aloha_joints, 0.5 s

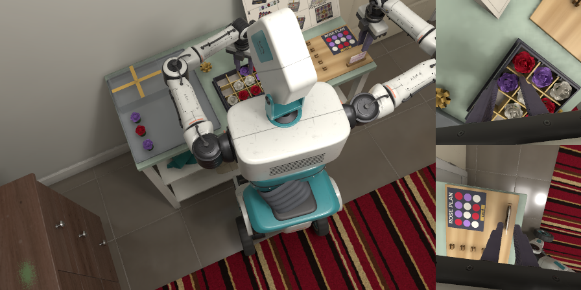R joints 108 79 -105 101 -86 92 -77, 413 -447 127, 0 0 -100, -99 -15 0, 22. L joints 91 11 -98 78 92 -83 30, 495 17 59, 0 0 -100, -59 -80 0, 46. Torso joints 279. Base. Camera -426 208 1461, 40 0 -92, -24 -96 -11
[1.583, 0.196, -1.707, 1.360, 1.609, -1.441, 0.525, 0.36, 1.888, 1.376, -1.833, 1.765, -1.499, 1.604, -1.341, 0.17, 0.279, 0.000, 0.000, 0.000]

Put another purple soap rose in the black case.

[1.670, 0.274, -1.692, 1.462, 1.675, -1.486, 0.542, 0.36, 1.900, 1.376, -1.844, 1.766, -1.497, 1.604, -1.339, 0.17, 0.279, 0.000, 0.000, 0.000]
